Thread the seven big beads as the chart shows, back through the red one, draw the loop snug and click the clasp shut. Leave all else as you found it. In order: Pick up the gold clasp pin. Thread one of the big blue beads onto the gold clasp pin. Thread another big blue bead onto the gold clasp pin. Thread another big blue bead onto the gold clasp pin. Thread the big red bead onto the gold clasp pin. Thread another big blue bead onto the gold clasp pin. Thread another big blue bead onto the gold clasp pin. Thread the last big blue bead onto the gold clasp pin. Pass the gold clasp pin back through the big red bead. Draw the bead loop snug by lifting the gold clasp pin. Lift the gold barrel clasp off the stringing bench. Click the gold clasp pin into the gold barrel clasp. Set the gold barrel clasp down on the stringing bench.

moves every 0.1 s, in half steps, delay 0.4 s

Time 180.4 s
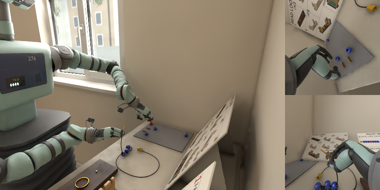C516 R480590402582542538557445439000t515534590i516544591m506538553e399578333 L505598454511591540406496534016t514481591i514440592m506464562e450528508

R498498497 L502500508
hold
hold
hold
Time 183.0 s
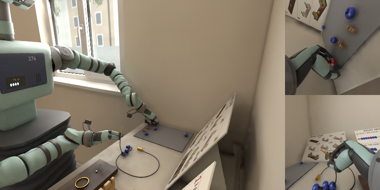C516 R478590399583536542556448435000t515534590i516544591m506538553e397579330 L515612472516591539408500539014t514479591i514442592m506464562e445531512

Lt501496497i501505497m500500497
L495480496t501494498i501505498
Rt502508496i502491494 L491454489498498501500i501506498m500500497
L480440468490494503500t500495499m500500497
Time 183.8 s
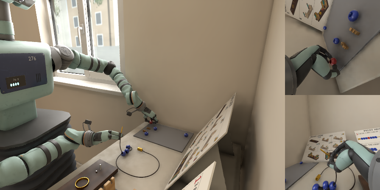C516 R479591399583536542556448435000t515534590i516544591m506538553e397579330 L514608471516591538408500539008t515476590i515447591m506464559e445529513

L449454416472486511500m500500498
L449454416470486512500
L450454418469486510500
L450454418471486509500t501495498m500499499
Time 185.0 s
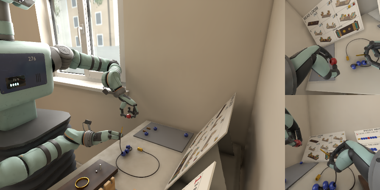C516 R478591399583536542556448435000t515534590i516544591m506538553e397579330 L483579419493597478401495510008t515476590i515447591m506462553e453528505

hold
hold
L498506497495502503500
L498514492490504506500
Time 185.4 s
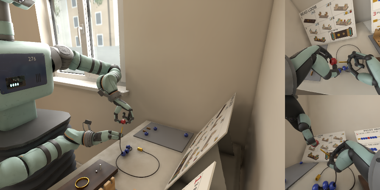C516 R479590399583536542556448435000t515534590i516544591m506538553e397579330 L479581409490593466401491505008t515476590i515447591m506462553e454535500

L497516486
L494518481
L493520474499500498500
L495520475
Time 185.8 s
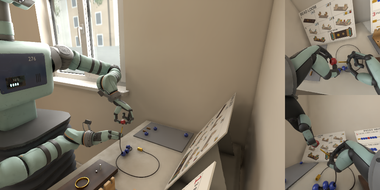C516 R478590399583536542556448435000t515534590i516544591m506538553e397579330 L479582409489593464401490506008t515476590i515447591m506462553e454535500

L496510484
hold
hold
hold
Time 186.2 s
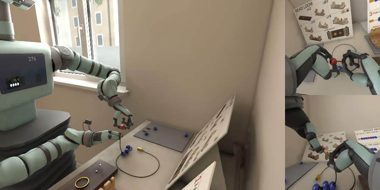C516 R478590399583536542556448435000t515534590i516544591m506538553e397579330 L478586405487591461401489508008t515476590i515447591m506462553e453540498

hold
L497498499503500501500t500496499i500505498
L497498499507500501500t500499500i500502500
L498496497520502498500t500501500i500499500
L498494497530504497500t500501500
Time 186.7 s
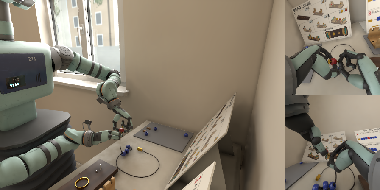C516 R478590399583536542556448435000t515534590i516544591m506538553e397579330 L478588403487591461401489508008t515476590i515447591m506462553e454542496

L498494497533504498500t500502500i500498500
Rt501504498i501495496 L498494497535504497500t500503500i500498499
Rt501501500i501497498m500499502 L498494497535504497500
L496494497535504497500i500499500
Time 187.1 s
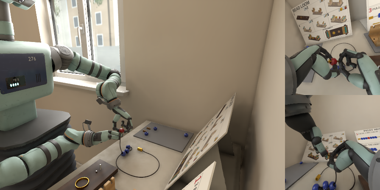C516 R478590399583536542556448435000t515534590i516544591m506538553e397579330 L478588403487595471401489507010t515477591i515445592m506462553e457540491

Rm500499503 L499494498535504497500i500499501m500501502
Rt501503499i501496498 L499494498535504497500m500501505
Rt501504498i501495497 L499492498535504497500i500499500m500501506
Rt501505498 L497492499534504495500m500500505
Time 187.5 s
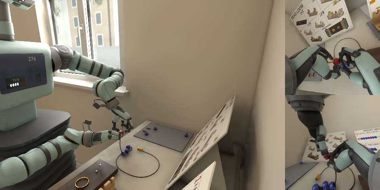C516 R478590399583536542556448435000t515533590i516544591m506537554e397579330 L478588404489599496401489508014t514480591i515443591m506462553e463537481

Rt501506497i500494496 L497494499534504495500m500500504
Ri500493496m500501499 L497492499535504497500
Rt501507496i501493495 L499492498535504497500m500500502
Rt501508496i502492495 L499492498531504499500e512460443
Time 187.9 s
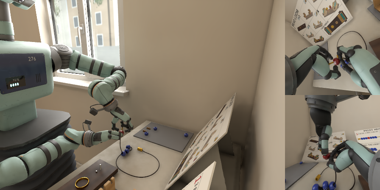C516 R478590399583536542556448435000t516533590i517544591m506537556e397579330 L478587405492597522401490508014t514480591i515442592m506464558e468533469

L497494499520502498500
Rt501509496i502491494m500500499 L498494501
hold
Rt501510495i502490493m500500498
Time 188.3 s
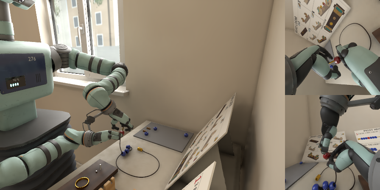C516 R478590399583536542556448435000t516533590i516544591m506537555e397579330 L478586405496589546401491509014t514480591i515442591m506464562e470526457

hold
hold
L497498499
hold
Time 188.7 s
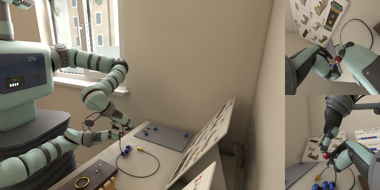C516 R478590399583536542556448435000t515533591i516545592m506537555e397579330 L479585406497586551401491509014t514480591i515442591m506464562e471524455

hold
hold
hold
Lt500498500i500502500
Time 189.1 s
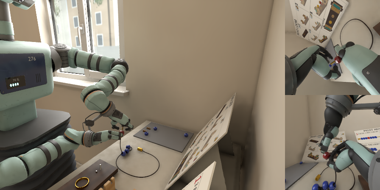C516 R478590399583536542556448435000t515534590i516545592m506537553e397579330 L478586405497586551401491509014t514480591i515442591m506464562e471524455

L500496500t500495500i500505500
hold
Lt500496500i500505500
Li500505500
Lt500498500i501505500
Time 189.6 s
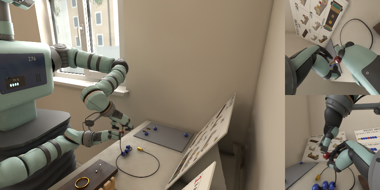C516 R478590399583536542556448435000t515534590i516545592m506537553e397579330 L479586406497586551401491509013t514479591i515443591m506464562e471524456

Lt500498500i501505500
Lt500497500i501505500
Lt500497500i500505500
Ri502489492 Lt500496500i500505500
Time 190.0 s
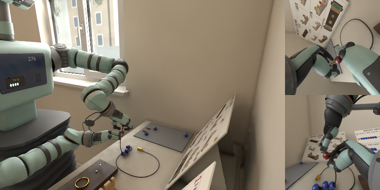C516 R478590399583536542556448435000t515534590i516545592m506537553e397579330 L479586406497586551401491509005t515474591i515450592m506464562e471524456

Lt500496500i500500499
Lt500496500i500499500
L497498499t500499499i500503499
Lt500496497i501508496m500500498
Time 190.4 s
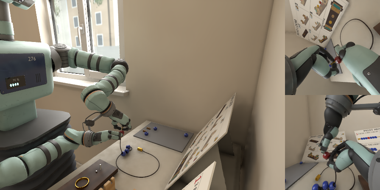C516 R478590399583536542556448435000t515534590i516545592m506537553e397579330 L479586406497586551401491509000t515472591i516455592m506464562e471524456

Lt501493495i502511493m500500497
Lt501491494i502511493
Lt501491495i502509494m500500497
Li502510494
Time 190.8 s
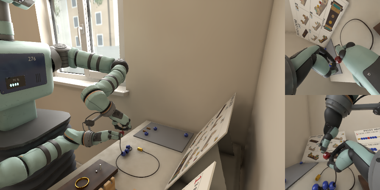C516 R478590399583536542556448435000t515534590i516545592m506537553e397579330 L479586405497586551401491509000t515468591i516455592m506464562e471524455

Lm500500497
Rt501505498i501494496 Lt501490495
Rt501500500i500499500
Rt500499500i500501500 Lm500500498
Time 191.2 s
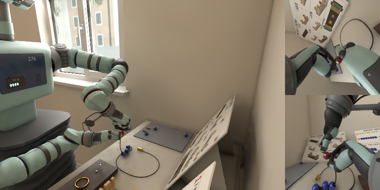C516 R478590399583536542556448435000t515534590i516545592m506537553e397579330 L479586405497586551401491509000t515468590i516457591m506464558e471524455

Rt500498500i500502500
Rt500497500i500503500
Rt500496500i499503500 Lm500499498
Rt500491501i499509499m500499503
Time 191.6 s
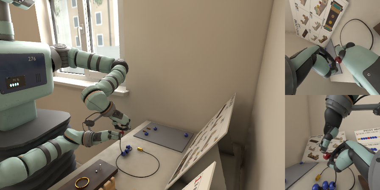C516 R478590399583536542556448435000t515533591i516545592m506537553e397579330 L479586405497586551401491509000t515468590i516457592m506463556e471524455

Rt499487500i498513499m500500505
Ri499512500m500500505
Ri499507500m500500505
Rm500500504
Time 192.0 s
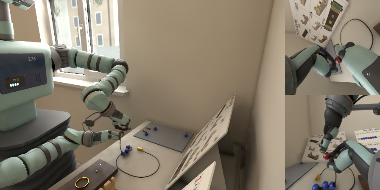C516 R478590399583536542556448435001t515530591i515548592m506537553e397579330 L479586405497586551401491509000t515468590i516457592m506463554e471524455

hold
Rt500499500m499500502
hold
Rm500500501
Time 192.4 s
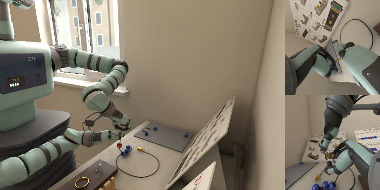C516 R478590399583536542556448435019t514518591i514561592m506537560e397579330 L479586405497586551401491509000t515468590i516457592m506462553e471524455

hold
hold
R499498498493488504500t501505500i501495500
R499498498488478507500e507488464
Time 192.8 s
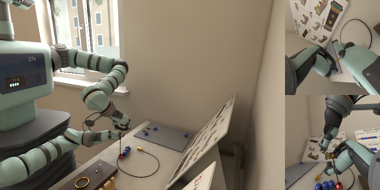C516 R478590399583536542556448435020t514517591i514562592m505537562e397579330 L479586405497586551401491509000t515468590i516457592m506462553e471524455

R499498498491484505500i501495500
Rt500502500i500495500
Ri500495500
Rt500502500i500495500
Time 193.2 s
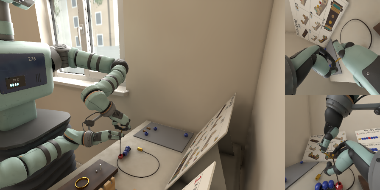C516 R478591399580539546560447440016t514519591i514559592m505537563e398577326 L479586406497586551401491509000t515468590i516457592m506462553e471524455

Rt500503500i500495500
Rt500504500i500495500
Rt500504500i500495500
Rt500503500i501495500
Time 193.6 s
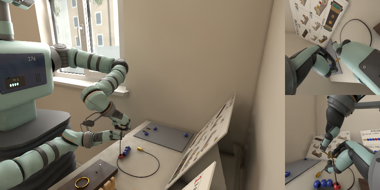C516 R478591399577542548564447444010t514522591i515553592m505537563e398577325 L479586405497586551401491509000t515468590i516457592m506462553e471524455

Rt500503500i501495500
Rt500503500i500496500
Rt500504500i500500499
Rt500505499
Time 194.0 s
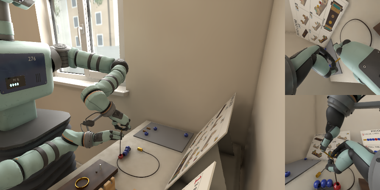C516 R478591399577542548564447444004t514526591i515548592m505537563e398577325 L479586405497586551401491509000t515468590i516457592m506462553e471524455

Rt500505500
Rt500502500
Rt501502498i501496498m500500499
Ri501495498m500500498
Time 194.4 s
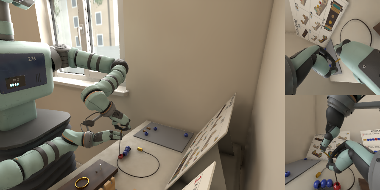C516 R478591399577542548564447444000t514530591i516545592m505537563e398577325 L479586405497586551401491509000t514468590i516458592m506462553e471524455

Rt501502498m500500497
Rm500500497
Rt500503499
Ri500496498
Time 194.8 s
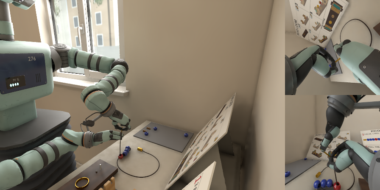C516 R478591399577542548564447444000t515533590i516545591m505537562e398577325 L479586405497586551401491509000t514468590i516458592m506462553e471524455

Rt500504498m500500499 Lt502492496i502508495
Rt500505498i501495497m500500498 Lt501497499i501503499
Ri501494497 Lt500501500i500499500
Rt501506497m500500498 Lt500501500
Rt501507497i502493496 L497496499t500502500i500498500
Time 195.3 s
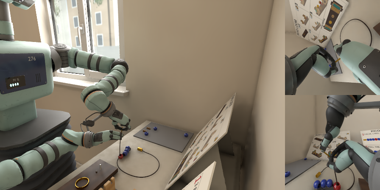C516 R478591399577542548564447444000t515533590i516544591m506537559e398577325 L479586405497586551401491509000t514468590i516458592m506462553e471524455

Rt501508496i502492495m500500498 Lt500503500i500497500
Lt500506500i499493500m500500501
Rt501508496i499490493 Lt499511500i498488500m500501505
Rt502509495m500500499 Lt499511500i498487500m500500505
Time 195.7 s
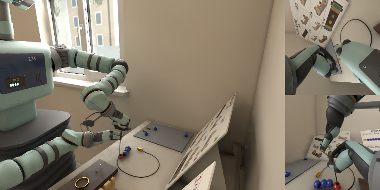C516 R478591399577542548564447444000t515533590i516544592m506537557e398577325 L479586405497586551401491509000t515469591i516456592m506462553e471524455

Rt502510494i502489492m500501498 Lt500506500m499500505
Lm499500505
hold
L498496501
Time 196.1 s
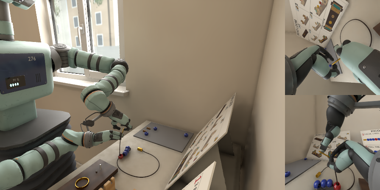C516 R478591399577542548564447444000t514533590i516544592m506537555e398577325 L479586405497586551401491509013t514480591i514445592m506463557e471524455

L499494498m500500501
L499492498
L507486501500502500500
L518482511497506499500
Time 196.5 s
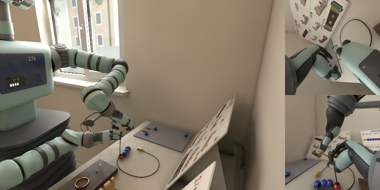C516 R478591399577542548564447444000t515533590i517544592m506538553e398577325 L479585405497586551401491509017t514481591i514440592m505463562e471524455

L530502534496512497500
L540526560495514496500
R497496495500504500500 L544538571494514497500
R496496489499506498500e481510504 L545540573494516497500
